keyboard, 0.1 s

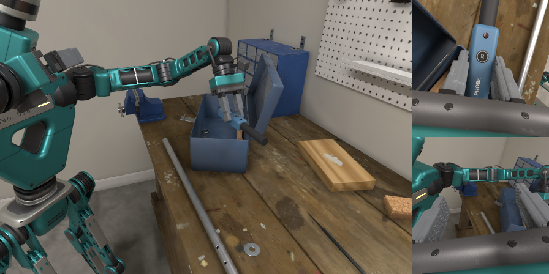R -280 128 494, 5 7 100, 92 -39 -2, 94. L 85 341 752, 21 88 -43, -90 0 -44, 34. Camera 549, 0 48 88, 100 0 0

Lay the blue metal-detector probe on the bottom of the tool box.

L> a4 f2 w21 e4 x6
